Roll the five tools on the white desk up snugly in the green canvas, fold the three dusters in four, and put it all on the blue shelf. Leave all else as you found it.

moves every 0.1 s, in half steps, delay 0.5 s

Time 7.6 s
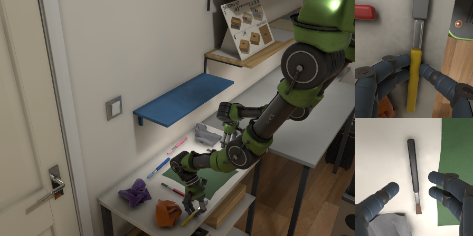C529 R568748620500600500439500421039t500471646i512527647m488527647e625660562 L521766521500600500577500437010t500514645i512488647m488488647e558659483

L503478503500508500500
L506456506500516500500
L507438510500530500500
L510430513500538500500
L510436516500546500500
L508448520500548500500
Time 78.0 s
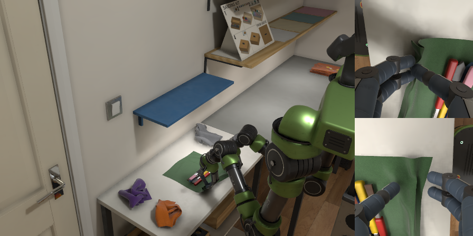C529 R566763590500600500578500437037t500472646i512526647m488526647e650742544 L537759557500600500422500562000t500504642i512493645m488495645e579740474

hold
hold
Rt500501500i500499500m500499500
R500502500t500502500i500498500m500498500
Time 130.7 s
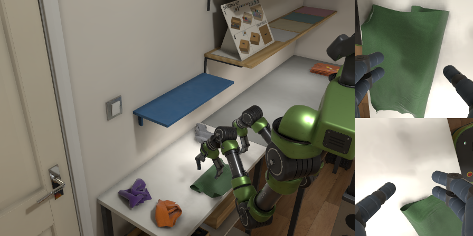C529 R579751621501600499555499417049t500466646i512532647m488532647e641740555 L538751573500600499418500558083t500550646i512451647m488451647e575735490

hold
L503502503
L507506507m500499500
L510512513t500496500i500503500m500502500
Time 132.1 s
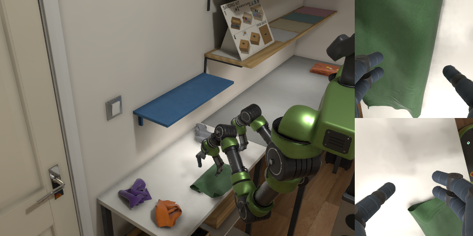C529 R578751623500600500555500416049t500466646i512533647m488533647e641740556 L540755581501600499419501558079t500548645i512452647m488451647e575733495

L500534497
L500528497
L500522497
L500514497
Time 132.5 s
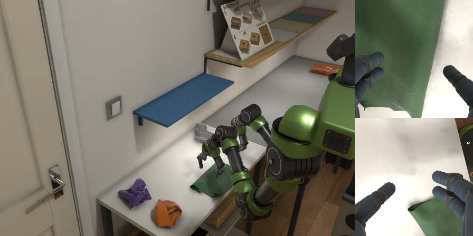C529 R578751623500600500555500416049t500466646i512533647m488533647e641740556 L542759582502600499419502558081t500549646i512452647m488451647e576734494

hold
hold
hold
hold
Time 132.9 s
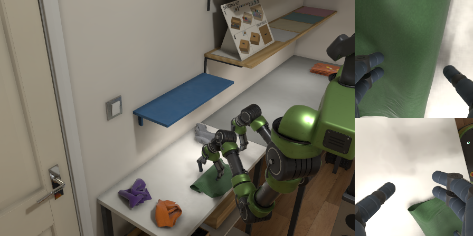C529 R578751623500600500555500416049t500466646i512533647m488533647e641740556 L542764582502600498419502558081t500549646i512452647m488451647e576734493

hold
hold
L499500499
hold
hold
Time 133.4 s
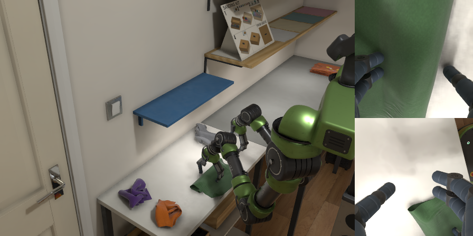C529 R578751623500600500555500416049t500466646i512533647m488533647e641740556 L542766582502600499419502558080t500549645i512452647m488451647e576734493

hold
Lt500498500i500502500m500503499
Lt500497500m500501500
L501500496t500493500i500505500m500504500
Lt500488500i500509500m500507500
Lt500490500i500507500m500506500
L503500497t500489499i500509499m500508499
L503500497t500499500i500501500m500500499
L503500497t500504500i500498500m500501500
Lt500507500m500499500
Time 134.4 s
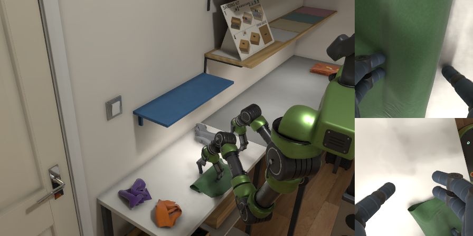C529 R578751623500600500555500416049t500466646i512533647m488533647e641740556 L541766582501600499419502558072t500544645i512457647m488455647e576734493

Lt500507500
hold
Lt500504501
Lt500501501
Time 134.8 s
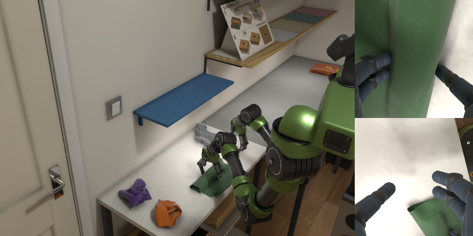C529 R578751623500600500555500416049t500466646i512533647m488533647e641740556 L542766582502600499419502558060t500538645i512462647m488459646e576734492

L501500496t500495500i500504500m500504500
Lt500489499i500507500m500507500
Lt500486498i500509499m500509499
Lt500487498i500509499m500509499
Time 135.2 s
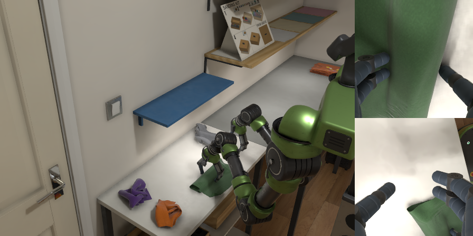C529 R578751623500600500555500416049t500466646i512533647m488533647e641740556 L542766582502600499419502558068t500544645i512459647m488459646e576734492

Lt500492499i500507499m500507499
L503498497t500495500i500505500m500505500
Lt500494500m500506500
Lt500493500i500506500m500507500
L503500497
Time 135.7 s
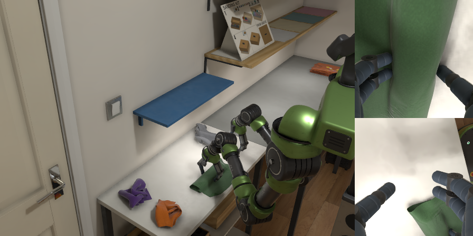C529 R578751623500600500555500416049t500466646i512533647m488533647e641740556 L542766582502600499419502558053t500535645i512465646m488465646e576735492

Lt500489499i500508499m500509499
Lt500488498i500509499
Lm500510499
Li500509498
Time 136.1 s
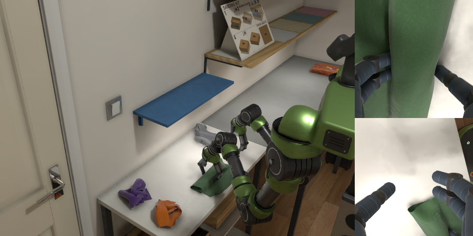C529 R578751623500600500555500416049t500466646i512533647m488533647e641740556 L542766582502600499419502558052t500535645i512466647m488466646e576735492

Lm500510498
hold
hold
L500498497
L500488497
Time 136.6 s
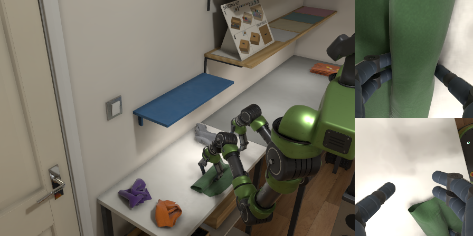C529 R578751623500600500555500416049t500466646i512533647m488533647e641740556 L542766582502600499419502558052t500535645i512467646m488466647e576735492

L500478497
L501464499
L500456497
L501450496501500501500
L501446496503500503500t500494499i500506500m500506500
L502446493t500494499i500506500m500506500
L500444494503500503500t500494499i500506500m500506500
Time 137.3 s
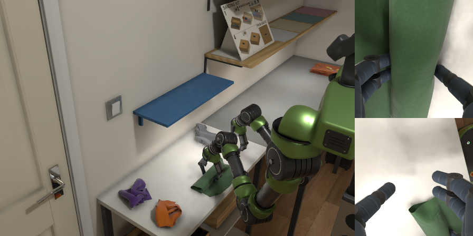C529 R578751623500600500555500416049t500466646i512533647m488533647e641740556 L542764582502600499419502558048t500533645i512468646m488469646e576734493

L500446494501500504500t500503503i500499502m500499502
L501458496t500505503
hold
L501490496501500501500
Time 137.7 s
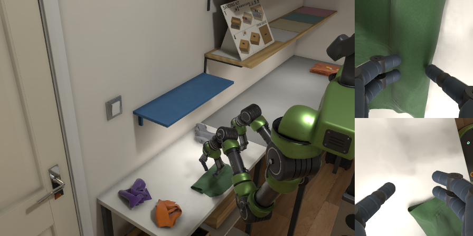C529 R578751623500600500555500416049t500466646i512533647m488533647e641740556 L542756581501600499419501558029t500522643i512477645m488477645e576734494

hold
L500498497
hold
Lt500501500i500498500m500498500
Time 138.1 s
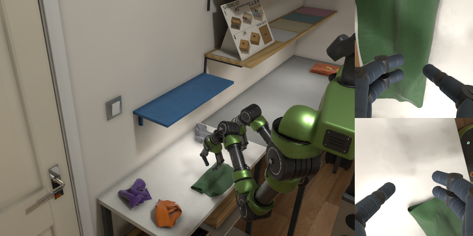C529 R578751623500600500555500416049t500466646i512533647m488533647e641740556 L543749581499600500419499558028t500523645i512478647m488478647e576733496

L500502497
L500504497t500504500i500496500m500496500
L500506497
L500508497499500499500t500505500i500496500m500495500
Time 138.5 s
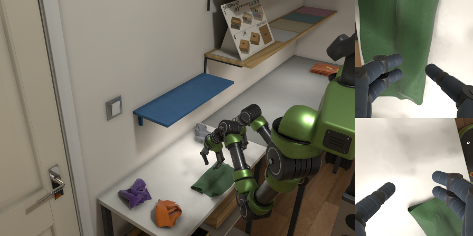C529 R578751623500600500555500416049t500466646i512533647m488533647e641740556 L543748581499600501419498558031t500524646i512477647m488477647e576733496

L500508497t500504500i500496500
L500508497t500505500i500495500m500495500
L499508499499498499500t500504500i500495500m500495500
L499510499t500504500i500496500m500495500
L499510499t500504500i500496500m500495500
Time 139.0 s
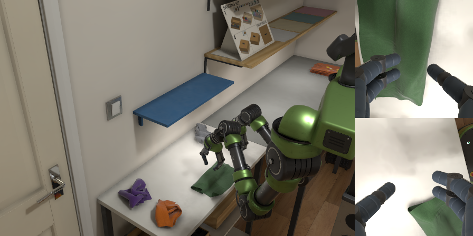C529 R578751623500600500555500416049t500466646i512533647m488533647e641740556 L543749581499600501419499558038t500528646i512473647m488473647e576733495

L500508497500500497500t500505500i500495500m500495500
L500508497t500505500i500495500m500495500
L500508497t500505500i500495500m500496500
L500510497t500505500i500495500m500495500
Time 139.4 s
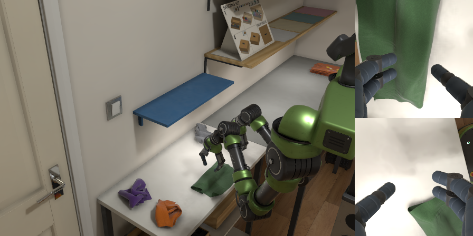C529 R578751623500600500555500416049t500466646i512533647m488533647e641740556 L542751581500600500418500558048t500533646i512468647m488468647e576733495

L500510497500498500500t500505500i500495500m500495500
L499508499499498499500t500505500i500495500m500495500
L499508499t500505500i500495500m500495500
L499508499t500505500i500495500m500495500
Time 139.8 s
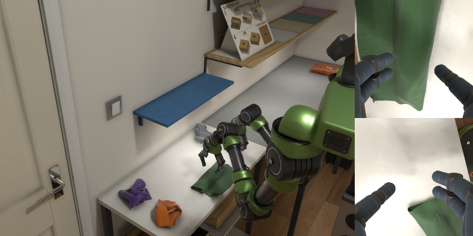C529 R578751623500600500555500416049t500466646i512533647m488533647e641740556 L542752581501600499418501558059t500538646i512463647m488463647e576733495

L500510497t500505500i500494500m500495500
L500510497t500505500m500495500
L500514497499500499500
L500524497
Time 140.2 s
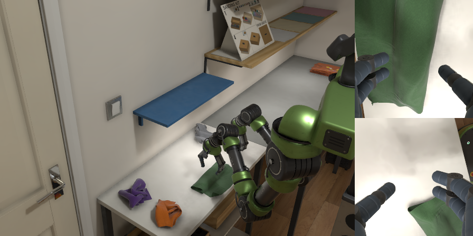C529 R578751623500600500555500416049t500466646i512533647m488533647e641740556 L542754581501600499418502557070t500544646i512458647m488457647e576733495

L501536499
L501544499
L501546499
L500538497
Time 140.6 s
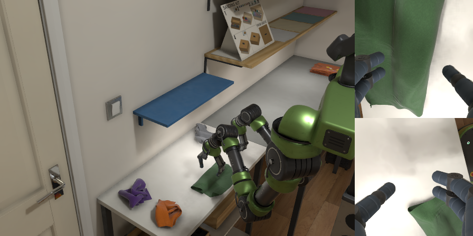C529 R578751623500600500555500416049t500466646i512533647m488533647e641740556 L542756581502600499418502557080t500549646i512452647m488452647e576734494

L500530497
hold
hold
hold
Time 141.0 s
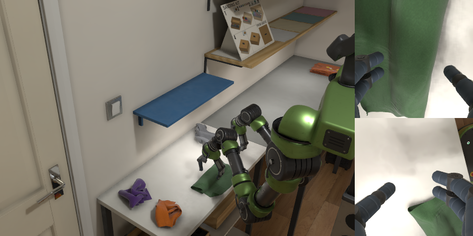C529 R578751623500600500555500416049t500466646i512533647m488533647e641740556 L542762581502600498418503557082t500550646i512452647m488451647e576734493

Lt500499500i500501500m500501500
Lt500498500
Lt500494500i500504500m500504500
Lt500493500i500505500m500505500
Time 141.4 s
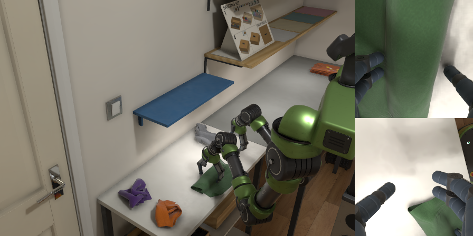C529 R578751623500600500555500416049t500466646i512533647m488533647e641740556 L542766581502600498418503557082t500550646i512452647m488451647e576735492

hold
L503500497t500493500i500505500m500505500
Lt500499500i500501500m500501500
Lt500498500i500502500m500501500
L501500496t500498500m500501500
hold
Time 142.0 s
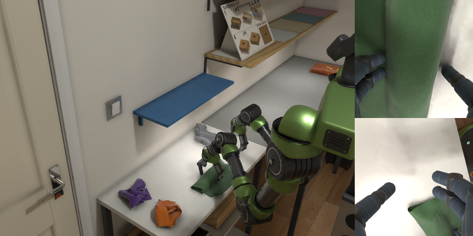C529 R578751623500600500555500416049t500466646i512533647m488533647e641740556 L542766581502600498418503557073t500545646i512456647m488456647e576735492

L501500496t500494499i500504499m500504499
Lt500492499i500505499m500505499
Li500505499m500505499
Lt500493500i500506500m500506500
Lt500494500i500506500m500506500
L503500497t500494500i500506500m500506500
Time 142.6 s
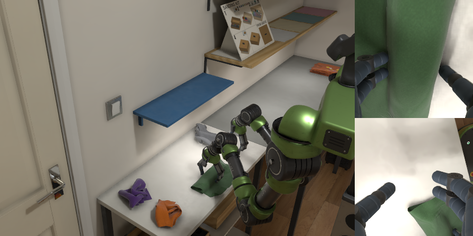C529 R578751623500600500555500416049t500466646i512533647m488533647e641740556 L542766580502600498418502557068t500543646i512458647m488458647e576735491

Lt500495500i500506500m500506500
Lt500494500
Lt500494499
Lt500493499i500506499m500505499
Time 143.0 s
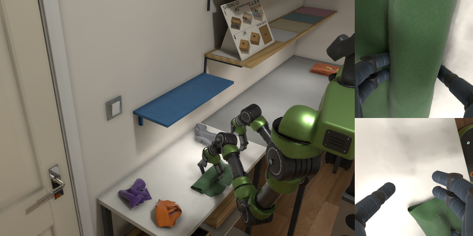C529 R578751623500600500555500416049t500466646i512533647m488533647e641740556 L542766580502600498418503557054t500535645i512464646m488464646e576735491

hold
hold
hold
hold
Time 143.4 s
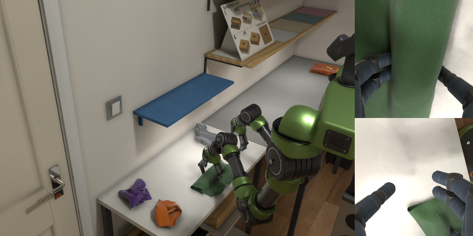C529 R578751623500600500555500416049t500466646i512533647m488533647e641740556 L542766580502600498418503557052t500534645i512466647m488466646e576735491

L500500497
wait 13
L501498499
L501494499
L501492499
L500490497
L500490497
L500488497
hold
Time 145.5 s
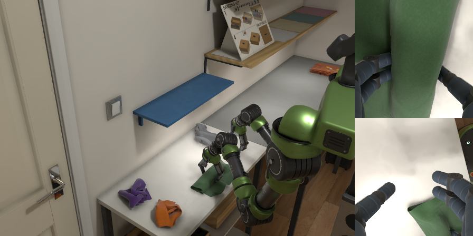C529 R578751623500600500555500416049t500466646i512533647m488533647e641740556 L543765580502600498418503557052t500534645i512466646m488466646e576735491

L500490500
L500490500t500494499m500505500
Lt500494499i500506499
L500494497t500494499i500506500m500504500
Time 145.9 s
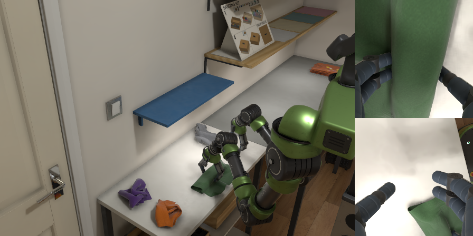C529 R578751623500600500555500416049t500466646i512533647m488533647e641740556 L543764580502600498418503557052t500534645i512466646m488466646e576735491

Lm500504500
Lt500494500i500505500m500504500
Lt500495499i500505499m500504499
Lt500495499i500505499m500504499
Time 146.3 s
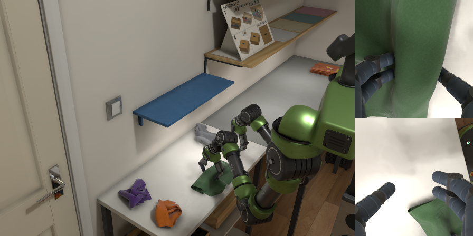C529 R578751623500600500555500416049t500466646i512533647m488533647e641740556 L542763580502600498418503557045t500531645i512468646m488469646e576735492

Lt500495499m500504499
L501498499
Li500503500m500503500
Lt500496500m500503500
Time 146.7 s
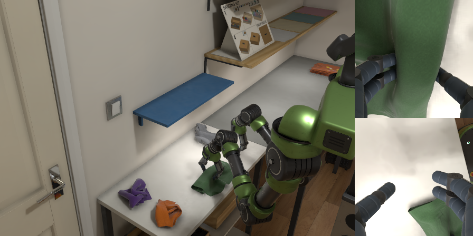C529 R578751623500600500555500416049t500466646i512533647m488533647e641740556 L542762580502600498418503557038t500527645i512472646m488472646e576735492

Li500503500m500503500
Lt500495500i500504500m500503500
Lt500495499m500503500
Lt500495499i500504500m500504500
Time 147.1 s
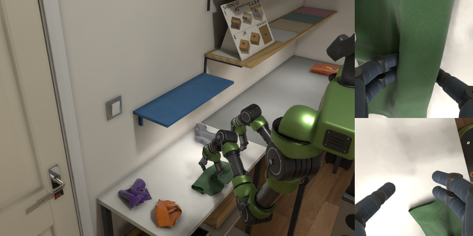C529 R578751623500600500555500416049t500466646i512533647m488533647e641740556 L542762580502600498418503557034t500525644i512475646m488475645e576735492

Lt500495499i500505500
Lt500494499i500505499
Lm500503500
Li500505499
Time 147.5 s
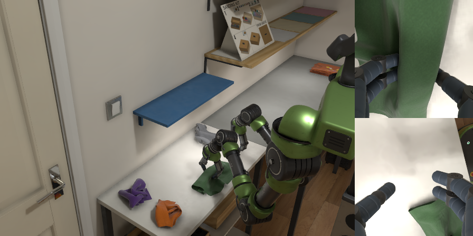C529 R578751623500600500555500416049t500466646i512533647m488533647e641740556 L542762580502600498418503557031t500524645i512476646m488476646e576734492

hold
Lt500497499i500502500
Lt500498500m500501500
Li500501500
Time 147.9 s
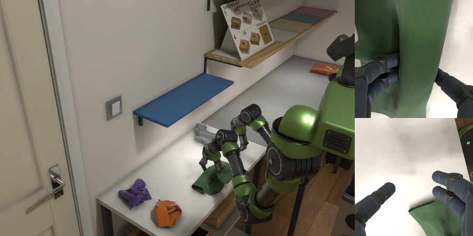C529 R578751623500600500555500416049t500466646i512533647m488533647e641740556 L542762580502600498418503557029t500523645i512477646m488478646e576734492

Lt500499500m500499500
hold
Lt500499500i500500501
hold
